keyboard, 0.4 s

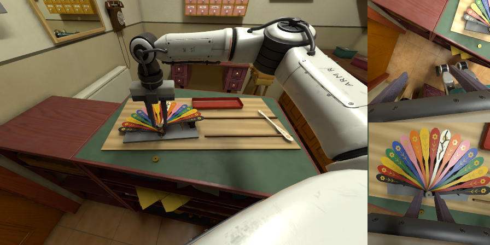R -94 345 354, 0 100 0, 100 0 4, 34. L -408 140 78, 0 100 0, 91 0 41, 128. Base. Head -24 44. Camera 430, 0 69 72, 100 0 0

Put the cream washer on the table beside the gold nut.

R> x34
